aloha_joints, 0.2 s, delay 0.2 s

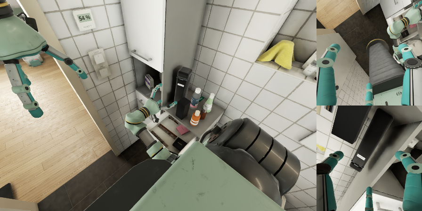R joints 14 -1 1 94 -58 -102 14, 451 -453 159, 8 -100 0, 100 8 0, 133, tips 0 -74 147, 65 37 146, -65 37 146. L joints 122 7 -91 80 -101 121 -57, 452 -27 463, 0 0 -100, 0 -100 0, 142, tips 0 82 147, 71 -41 147, -71 -41 147. Torso joints 463. Camera 84 -55 664, 50 -47 -73, -68 -73 0
[2.128, 0.121, -1.587, 1.396, -1.762, 2.120, -0.989, 1.00, 0.000, 0.082, 0.147, 0.071, -0.041, 0.147, -0.071, -0.041, 0.147, 0.237, -0.015, 0.020, 1.643, -1.006, -1.782, 0.249, 0.94, 0.000, -0.074, 0.147, 0.065, 0.037, 0.146, -0.065, 0.037, 0.146, 0.463]

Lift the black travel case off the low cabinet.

[2.129, 0.120, -1.587, 1.394, -1.762, 2.120, -0.990, 1.00, 0.000, 0.082, 0.147, 0.071, -0.041, 0.147, -0.071, -0.041, 0.147, 0.243, 0.042, 0.043, 1.635, -0.959, -1.756, 0.237, 0.93, 0.000, -0.074, 0.146, 0.064, 0.037, 0.146, -0.064, 0.037, 0.146, 0.463]
